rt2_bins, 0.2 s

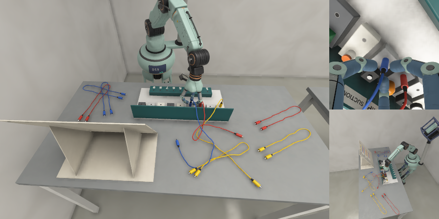R 587 154 71, 12 -6 -99, -10 99 -7, 24, tips 0 -21 139, 17 10 138, -18 10 138. Base. Camera 1178 -41 688, -67 5 -74, 10 99 -2

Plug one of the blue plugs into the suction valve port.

0 127 128 143 128 128 128 137 128 123 128 131 131 129 125 131 129 128 128 128
